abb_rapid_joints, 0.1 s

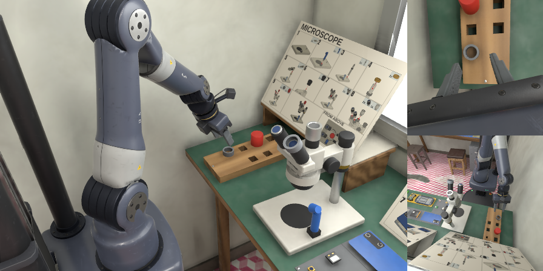R joints -33 22 110 -20 25 36, 438 204 110, 42 9 -90, 23 -97 0, 51. Torso joints 408. Base. Camera -2 -611 766, 34 75 -57, 89 -45 -6
MoveAbsJ [-32.7,22.2,110.2,-20.3,24.9,36.3], vmax, fine, tool0;
g_MoveTo 51.3;
Set_torso [407.9];
Set_base [0.0,0.0,0.0];

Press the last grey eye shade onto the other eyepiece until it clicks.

MoveAbsJ [-33.6,26.4,109.3,-23.7,21.9,40.4], vmax, fine, tool0;
